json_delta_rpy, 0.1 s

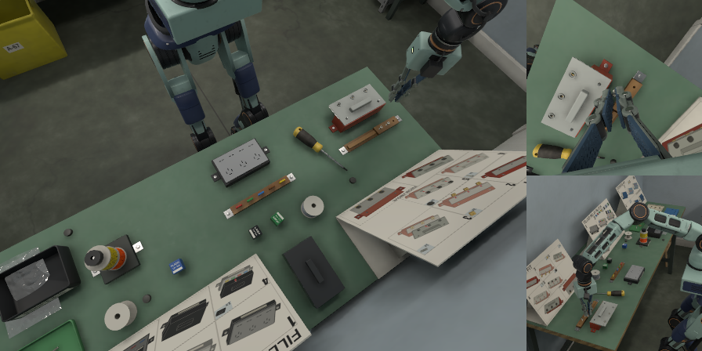R 502 393 105, 0 0 -100, 68 73 0, 8. Base. Camera 681 -218 701, -26 21 -94, 52 85 5

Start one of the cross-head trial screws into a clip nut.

{"arm": {"position": {"x": -8.1, "y": -2.3, "z": -0.3}, "rotation": {"roll": 0.2, "pitch": 0.0, "yaw": 10.8}, "grip": 0.00}}
